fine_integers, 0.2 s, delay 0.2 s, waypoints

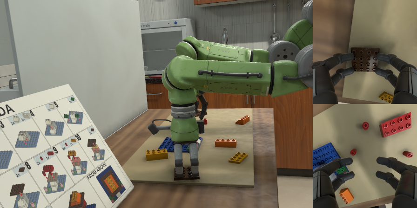R 529 -117 54, 1 1 -100, -28 -96 -1, 50, tips 18 -33 132, 18 33 132, -18 33 132, -18 -33 132. L 459 236 15, 0 0 -100, 28 -96 0, 47, tips 18 32 133, 18 -31 131, -18 -32 131, -18 32 131. Base. Camera 234 1015 366, 35 -92 -20, -94 -34 -8
52870,-11744,5383,-31037,4398,-157,4958,1841,-3293,13220,1842,3265,13206,-1842,3291,13230,-1842,-3267,13200,45858,23560,1456,-31096,-4436,-2,4684,1845,3165,13286,1842,-3120,13112,-1842,-3236,13126,-1842,3230,13112,0,0,0

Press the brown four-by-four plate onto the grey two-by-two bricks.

56292,-16757,4826,-27845,14431,-83,4967,1841,-3288,13233,1842,3323,13243,-1842,3319,13238,-1842,-3321,13241,45839,23515,1477,-31102,-4469,-45,3232,1845,2951,13239,1842,-2527,12939,-1842,-2538,12957,-1842,2528,12938,11,-11,0
